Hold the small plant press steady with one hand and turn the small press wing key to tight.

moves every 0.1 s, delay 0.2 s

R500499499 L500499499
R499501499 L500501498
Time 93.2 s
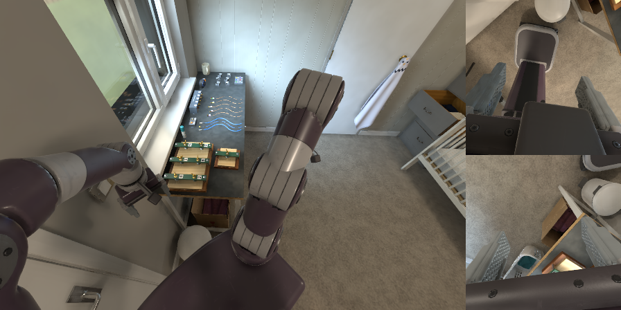C550 R555652367500600500426500433094e533544325 L434631315500600500574500567094e439537257

R499504498e500505500 L499505498e500505500
R500509498e500511499 L499509499e500511500
R500514499e500516499 L499514499e500516500
R499518499e500519501 L500518499e500519500
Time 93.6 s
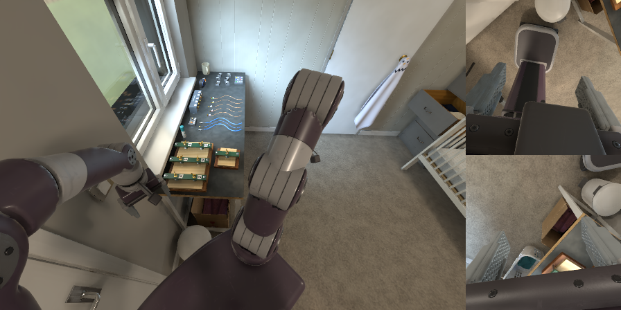C550 R555653367500600500426499433094e533544326 L434631315500600499574500567094e439537257

R499522499e501521502 L500522499e500521501
R500524499e502523503 L500525499e500522502
R500523499e501523502 L499524498e500522502
R500520499e500521500 L499521499e500521500
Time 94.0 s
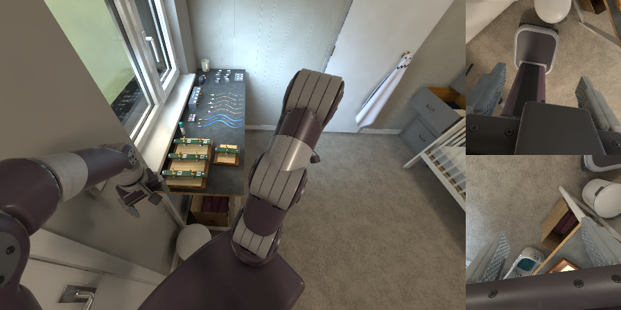C550 R555654367500600500426499433094e533544326 L434632315500600499574500567094e439537258

R499519498e500520499 L499519499e500520500
R499519498e500520500 L500519499e500520500
R500520499e501521501 L500520499e500520500
R500519499e500521500 L500519499e500520500
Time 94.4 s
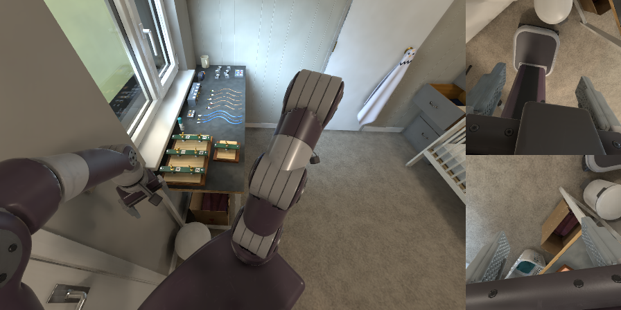C550 R555654367500600500426499433094e533543326 L434633315500600499574500567094e439536258

R500519499e500520500 L500520499e500520500
R500518499e500520500 L499520498e500520500
R500519499e500520501 L499520498e500520500
R499518499e500520500 L500519499e500520500
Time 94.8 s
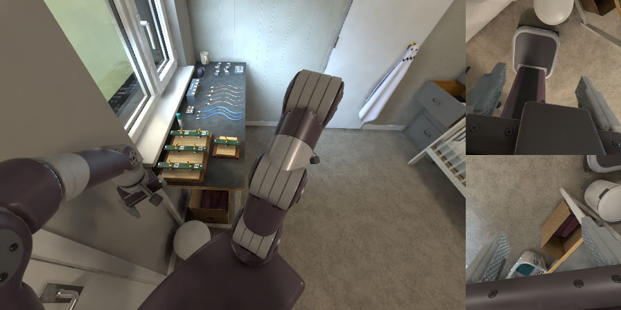C550 R555654367500600500426499433094e533544326 L434633315500600499574500567094e439536258

R499519499e500520500 L500519499e500520500
R500518499e500520500 L500518499e500520499
R500519499e501521500 L499519499e500520500
R500520499e500521500 L499519499e500520500
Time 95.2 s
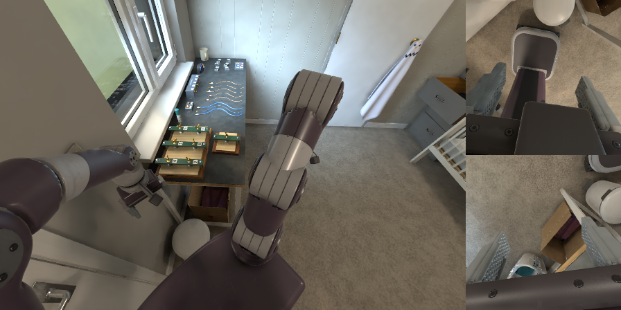C550 R556654367500600500426500433094e533545326 L434633315500600499574500567094e439537258

R499520499e500521501 L500520499e500521500
R499519499e500520500 L500520499e500521500
R500518499e500520500 L500519499e500520499
R500519499e500520500 L499519498e500520500
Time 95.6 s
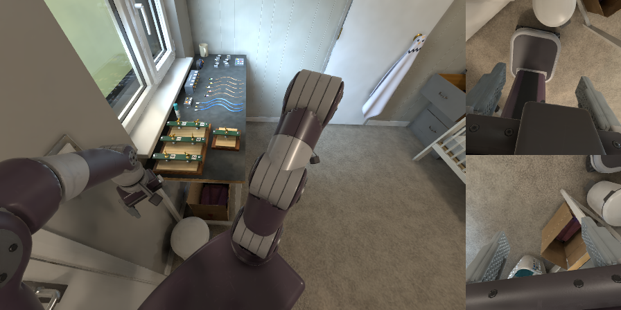C550 R555654367500600500426500433094e533545326 L434633315500600499574500567094e439537258

R500518499e500520500 L499518498e500520499
R500514499e499518497 L500515499e500520498
R499509498e498513497 L500509499e501514498
R499504498 L500504499e500507499
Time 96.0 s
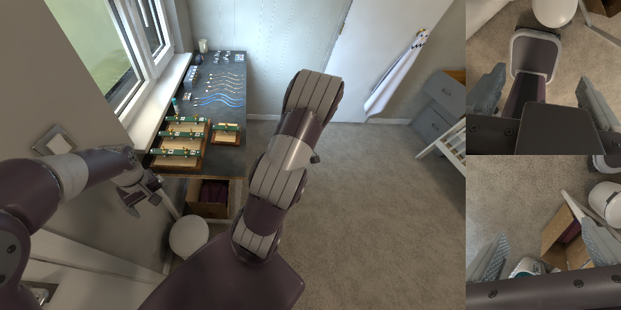C550 R556653367500600500426500433094e533544326 L434631314500600499574500567094e439537257

hold
hold
R495497504501495500500 L504499506502502500497
R489494510501489500494 L509498515505504500491
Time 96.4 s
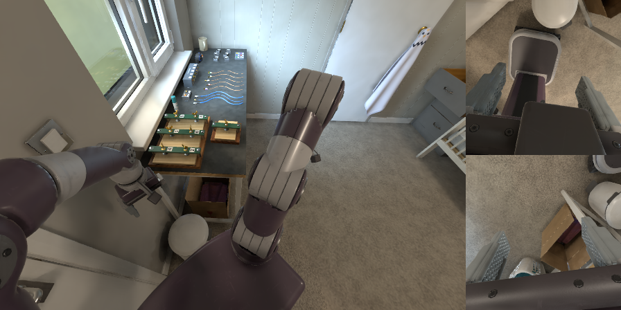C550 R555652367500600500426500433094e533544325 L434630315500600499574500567094e439536257

R482491515502483500500 L515496524508506500500
R477489520503477500495 L519495533511507500491
R471487526503470500500 L524495541514509500500
R466485531504465499494 L528496549517511500492
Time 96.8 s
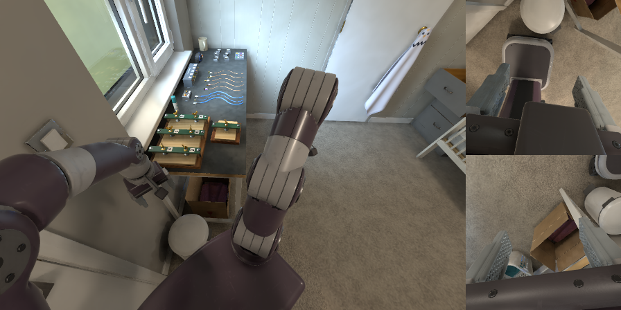C550 R548649373500600502445502417083e529543326 L440629325500599510580494560076e441538260

R464485533504463499500 L530497552518512501500
R463487533504463499494 L530499552518512502493
R463488533505463499500 L529501552518512503500
R463489533505463498495 L529503553519512504493
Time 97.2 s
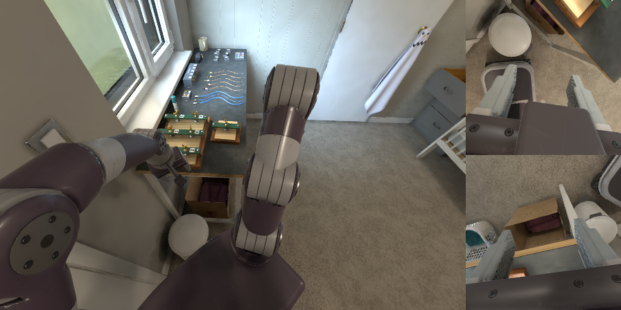C550 R533643387499600507496507400071e522543330 L453628347502594534589483543061e446542267

R463491532505463497500 L528505552519511504500
R463491533505463497494 L527507551519511505494
R463492534505463496500 L526509551519511506500
R464494533505463496494 L527511551518510506495
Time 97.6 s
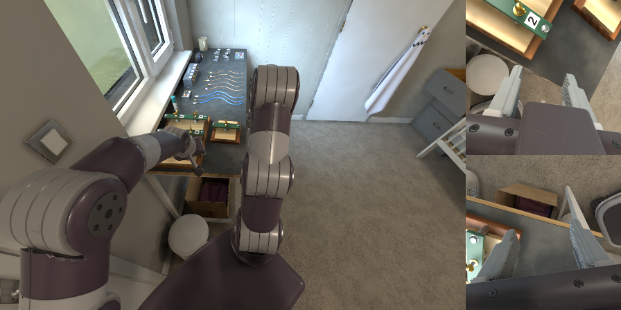C550 R517639402498599513550512414060e515546335 L464631371503583556596482522048e452551278

R464495533506463496500 L527514551518510506500
R464496532506464495496 L525516549518509506496
R467497529505468495500 L522516544517508507500
R471498525505472495500 L518514540515507507500
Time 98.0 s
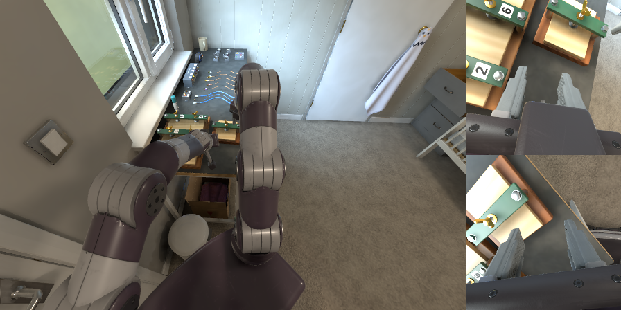C550 R503637415497598517585512449050e510550341 L474636390504569573599487507039e456563287

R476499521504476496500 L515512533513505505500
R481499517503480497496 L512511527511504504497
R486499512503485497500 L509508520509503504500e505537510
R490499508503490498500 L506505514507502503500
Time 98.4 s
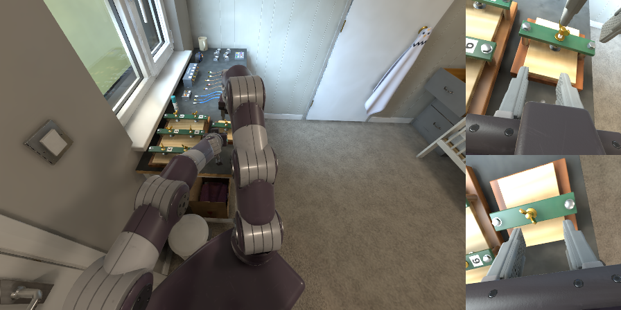C550 R490637426496598521599506490046e503558349 L482643408505552585600497496036e462589296

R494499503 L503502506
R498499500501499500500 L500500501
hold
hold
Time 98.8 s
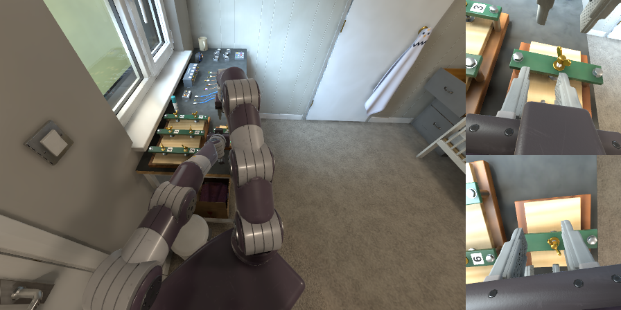C550 R488638429496597523600504500046e502560350 L484646412505548588600500494036e463596298

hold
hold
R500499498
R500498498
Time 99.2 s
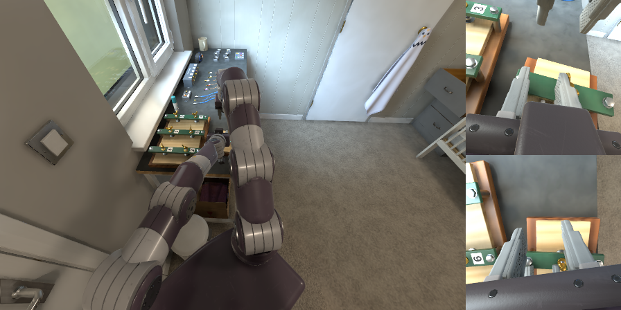C550 R488638429496597524600504500046e501560350 L484645413505547588600500494036e463597298

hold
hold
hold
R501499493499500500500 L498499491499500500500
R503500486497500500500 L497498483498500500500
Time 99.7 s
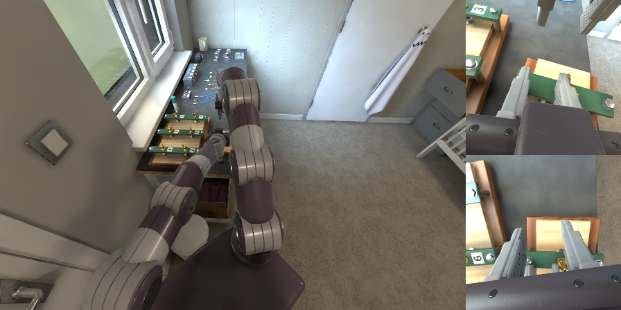C550 R488637429496597523600504500046e502560350 L484645413505547588600500494036e463597298

R504499479496500499500 L499495475496500500500
R505498474495500499500 L501496470494499500500
R506498472495500499500 L504497471494499501500
R506499473494500499500 L507498474494499501500
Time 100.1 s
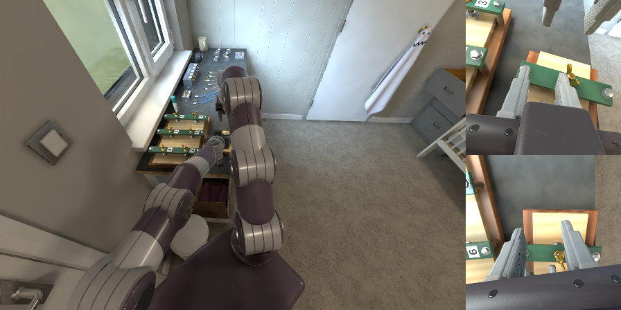C550 R489638423496598520600504499046e502557347 L483645407505550586600500494036e462592294

R505500477495500499500 L509499479494500500500
R504500481496500499500 L510500485495500500500
R502500485496500499500 L509500489497499500500
R501499489 L507500492498499501500
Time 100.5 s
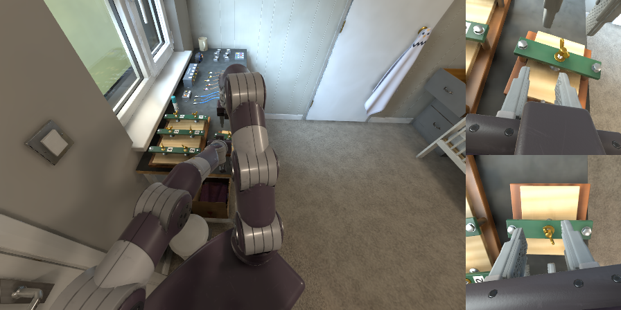C550 R492638412498599512600502499046e503552342 L486644396504558581600499495036e464581289

R501499493 L504499495
L501500497499500500500
R500498499
hold
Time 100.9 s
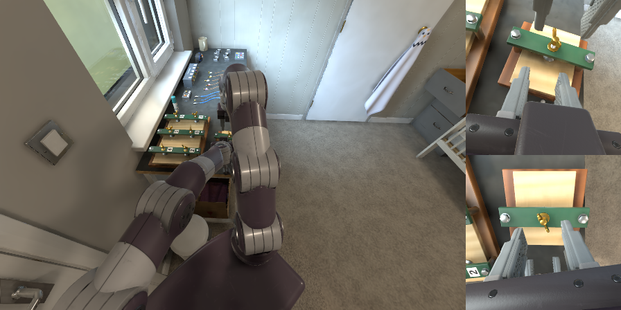C550 R492638408498600509600502499046e503551341 L489645394503560580600500496036e465580289

hold
hold
L500498497
L500497497
hold
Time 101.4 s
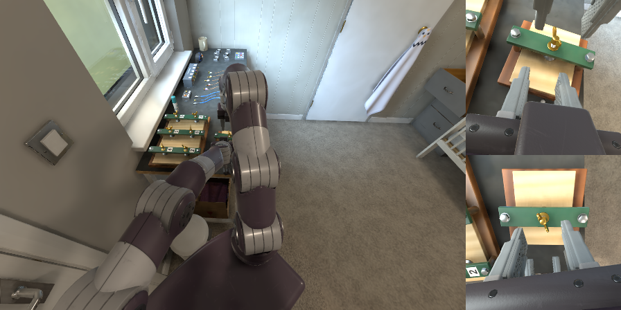C550 R492638408499600509600502499046e503551341 L489645394503560580600500496036e465580289

hold
hold
R500502499499500500500 L499505500
R500505500498500500500 L499510502
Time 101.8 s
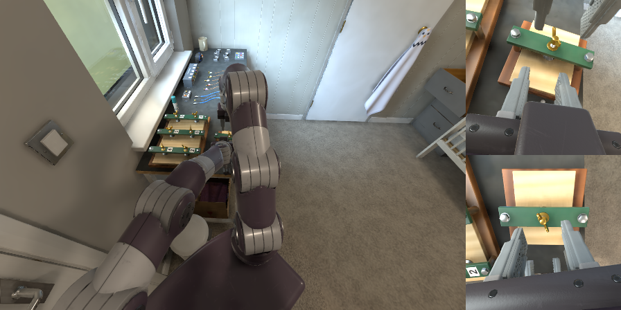C550 R492638408499600509600502499046e503551341 L489644393503560580600500496036e465580289

R500508500 L500512503
R499510500499501500500 L500512503500501500500
R499512500 L500510502
R500512500499500500500 L500509502
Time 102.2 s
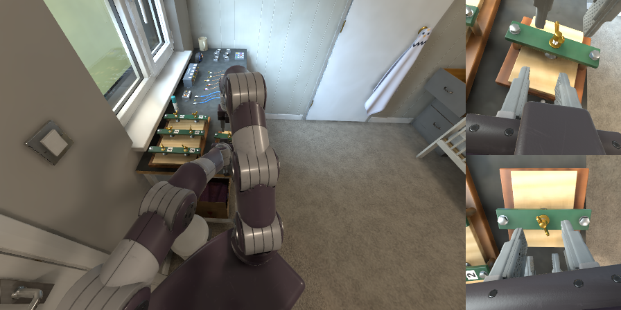C550 R492642409499600507600502499046e503553343 L489650395504561579600500495036e466584290

R500511500 L500509502
R500511499 L500508502
R500509499 L500507501
R500505499 L500504500
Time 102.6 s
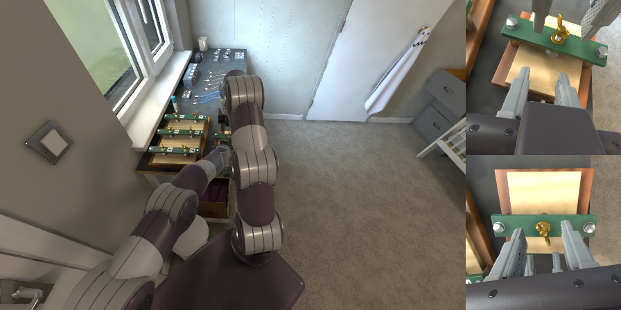C550 R492647410499600505600501499046e503556346 L489654397504561579600500495036e466589292

R499501499 L499504499
L499505499
hold
hold
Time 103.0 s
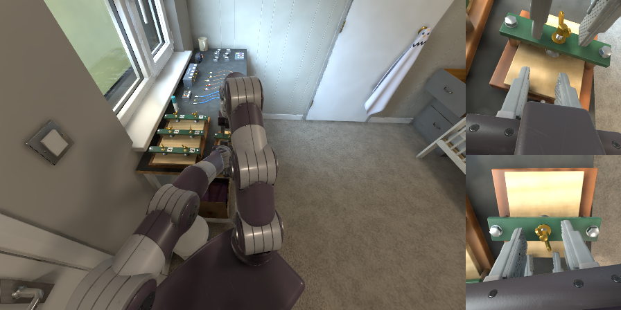C550 R492649410499600506600501499046e503557347 L489655398504560580600500495036e466590293

hold
R501499500500500500482
R501499500500500500460
R501499500500500500460
R500499499500500500487
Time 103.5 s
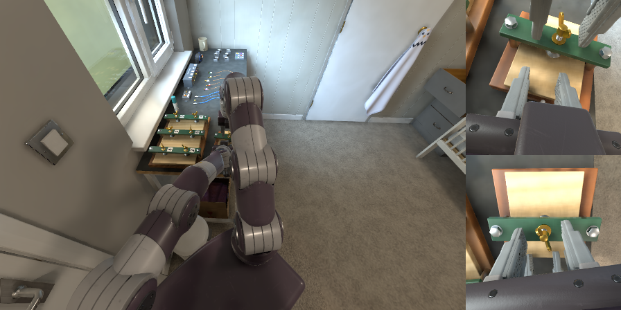C550 R492649410499600506600501499044e503557347 L489655398504560580600500495036e466591293

hold
R500499499501502500500
R500499499500513501500
R500499499500526502500
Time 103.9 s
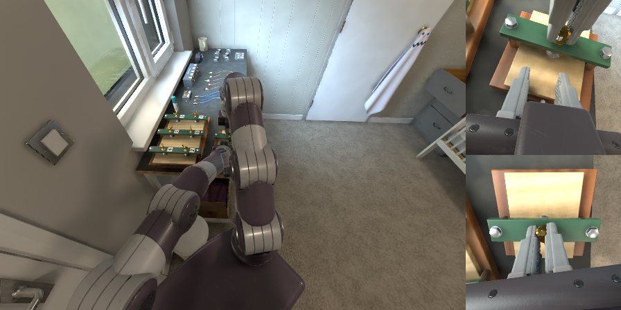C550 R492649410499600506600501498012e503557347 L489655398504560580600500495036e466591293

R500499499500537502500
R500499499500545503500
R500499499500548504500
R500499499500549504500
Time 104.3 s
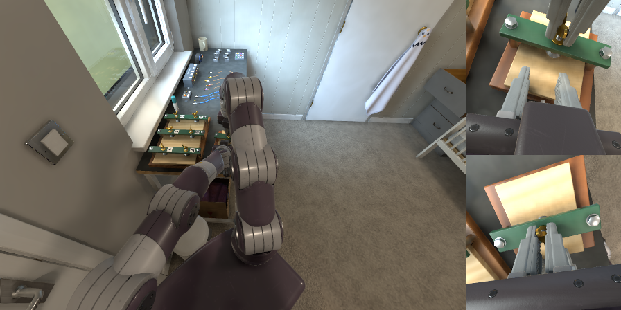C550 R492649410500600506590503456012e503557347 L489655398504560580600500495036e466591293

R500499499500548503500
R500499499500548503500
R499499500500549504500
R499499500500549504500
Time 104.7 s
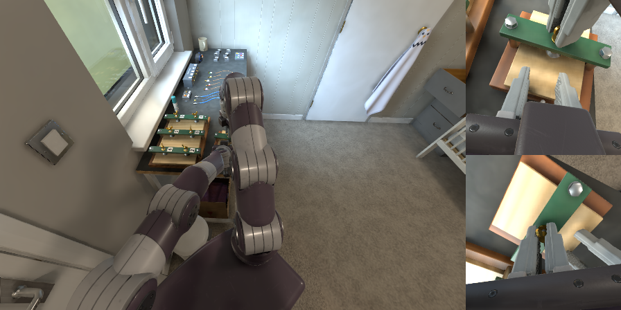C550 R492649410500600506536506407012e502557347 L489655398504560580600500495036e466591293

R499499500500548504500
R499499500500548504500
R499499500500548504500
R500499500500548503500
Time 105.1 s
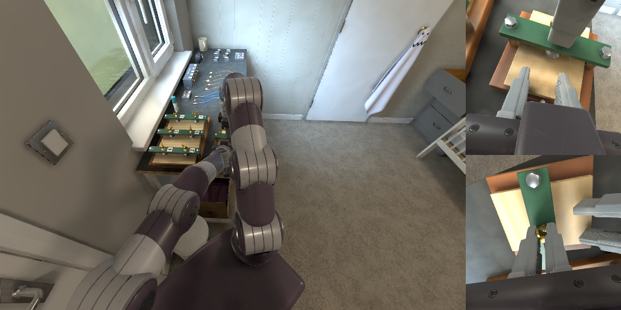C550 R492649410500600506473505404012e502558347 L489655398504560580600500495036e466591293

R500499501500549503500
R500499501500548503500
R500498501501541503500
R500498501501532503500
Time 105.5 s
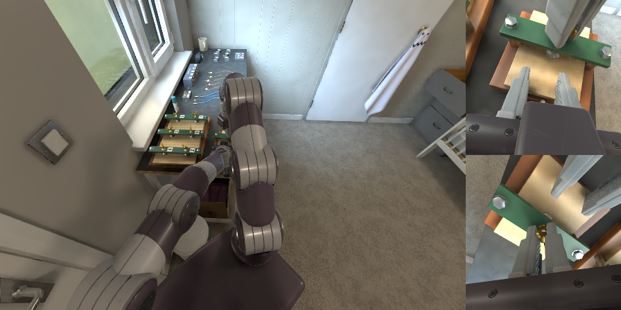C550 R492649410500600505411502455012e503558348 L489655398504560580600500495036e466591293

R500498501501519502500
hold
hold
hold
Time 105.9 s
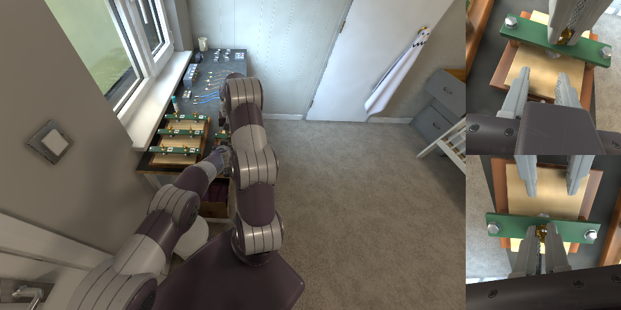C550 R492649410499600505400500493012e503558347 L489655398504560580600500495036e466591293

R500498501501500500534
hold
hold
R500500499500499500500
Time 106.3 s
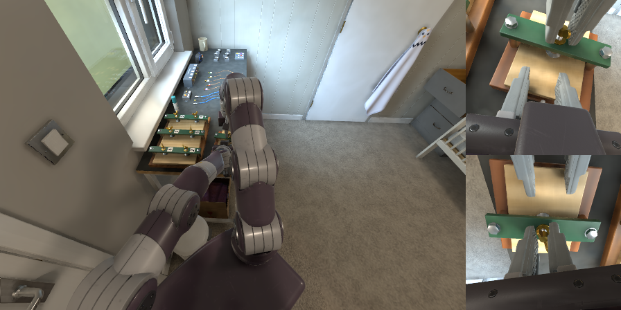C550 R492649410499600506400500494033e503558347 L489655398504560580600500495036e466591293

R500499499500488499500
R500499499500468498500
R500499499500454498500
R500499499500450497500
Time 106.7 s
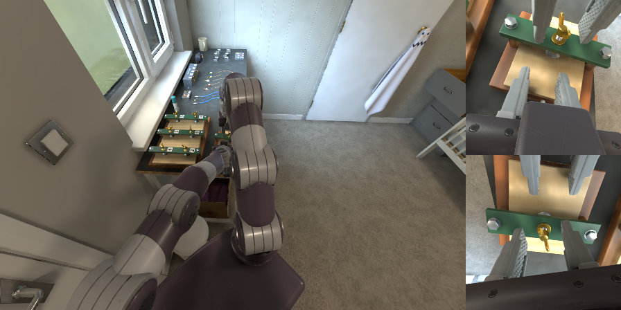C550 R492649410499600506402501480046e503558347 L489655398504560580600500495036e466591293

R500499499501450497500
R500499499501450497500
R500499499501450497500
R500499499500449497500
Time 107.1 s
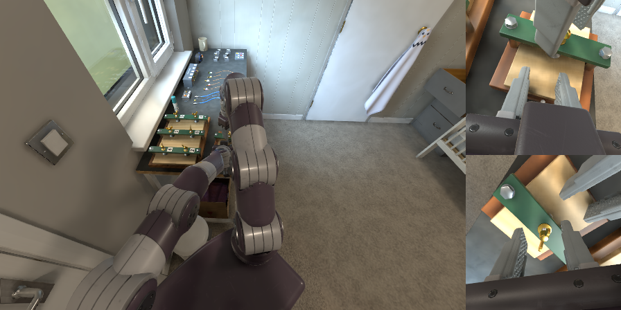C550 R492649410499600506442504418046e503558347 L489655398504560580600500495036e466591293

R500499499500450496500
R500499499501450496500
R499499499501449497500
R500499499500450497500
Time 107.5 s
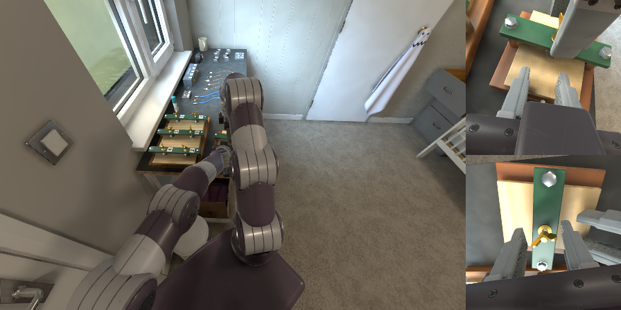C550 R492649410499600506525506403046e503558347 L489655398504560580600500495036e466591293

R500500499500450497500
R500499499501449497500
R500499499501450497500
R500499499500450497500
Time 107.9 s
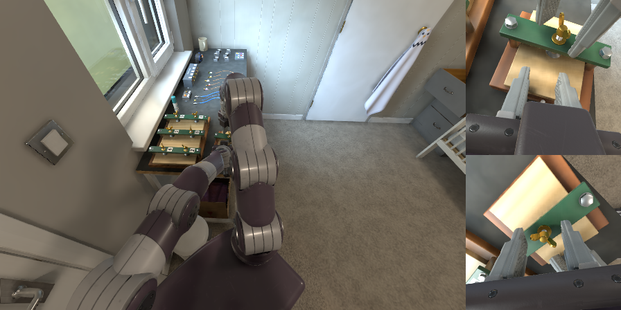C550 R492649410499600506586504448046e503558347 L489655398504560580600500495036e466591293

R500499499500461498500
R500499499500481499500
hold
hold
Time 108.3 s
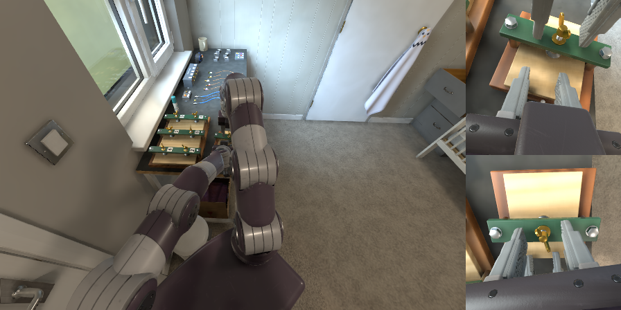C550 R492649410499600506600501499046e503558347 L489655398504560580600500495036e466591293

R500499499501501500460
R500499499501500500460
R500499499500500500460
R500499499500500500487
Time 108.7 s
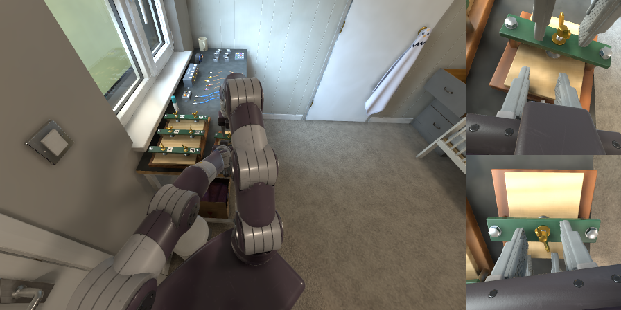C550 R492649410499600506600501500013e503558347 L489655398504560580600500495036e466591293

hold
hold
R500499499500508501500
R500499499500522501500
R500499499500536502500
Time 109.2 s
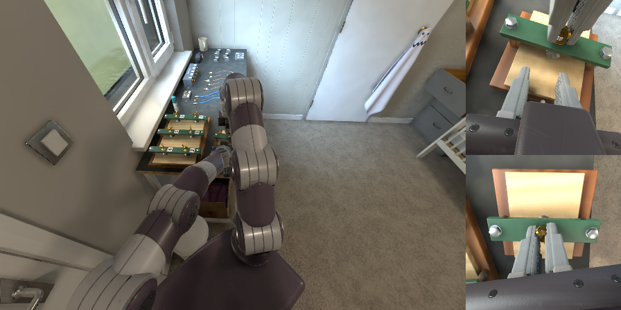C550 R492649410499600506600501496012e503558347 L489655398504560580600500495036e466591293

R500499499500547504500
R500499499500552504500
R500499499499554504500
R499499499499553504500
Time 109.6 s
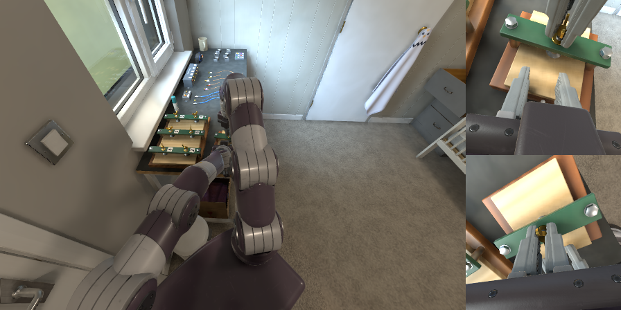C550 R492649410499600506576505435012e503558347 L489655398504560580600500495036e466591293

R499499500500554504500
R499498500500554504500
R499498500500553504500
R499498500501554504500
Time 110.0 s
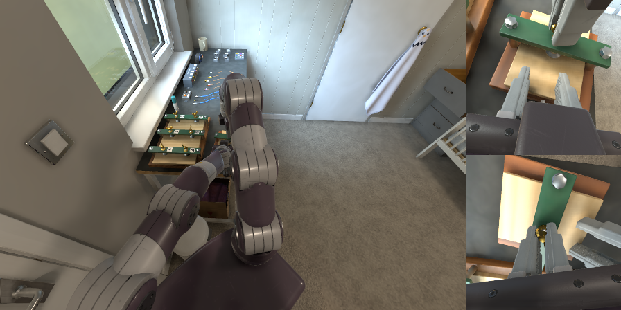C550 R492649410499600505505505400012e502558347 L489655398504560580600500495036e466591293

R499498500501554504500
R499498500500554504500
R500498500500554504500
R500498501500548503500
